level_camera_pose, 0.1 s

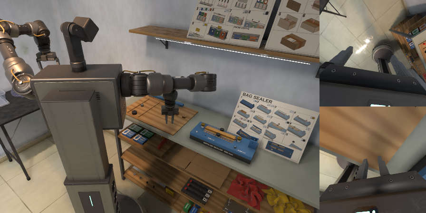R 62 805 1131, 0 100 0, 100 0 7, 28. L -755 506 1329, 0 100 0, 100 0 3, 110. Base. Camera 864, 0 52 86, 100 1 0
R515701533500600500600500507028 L311626582500600500600500503110 B500500500

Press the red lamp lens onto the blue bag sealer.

R504702541500600500599500512028
